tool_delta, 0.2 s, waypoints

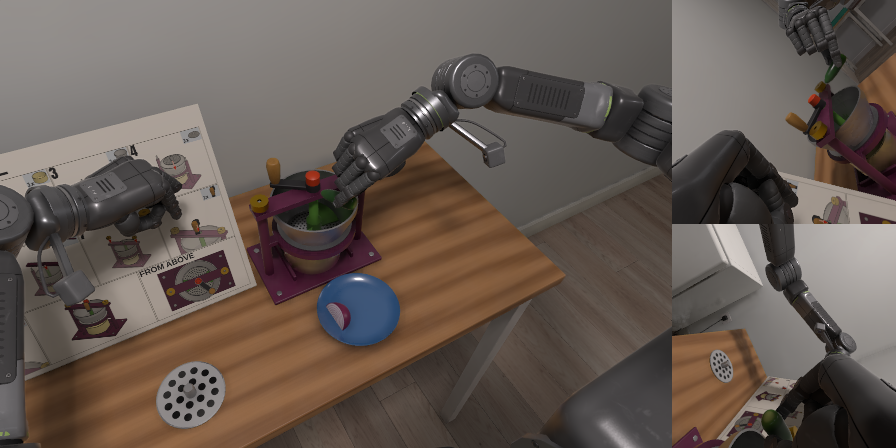R 24 451 454, -55 83 0, -54 -36 -76, 7, tips 15 31 124, 16 59 125, 6 45 64, -10 43 56, -22 42 51. L -217 465 430, 18 87 46, -68 45 -58, 0, tips 21 -44 80, 18 -48 125, 7 -44 75, -10 -40 66, -22 -39 60. Base. Camera 666, 2 75 67, 100 -2 0

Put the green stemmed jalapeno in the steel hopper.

R499496509500500500493t501507498i501493498m500500500r500500500l501500500 L500500500t500500500i500500500m500500500r500500500l500500500 B500500500
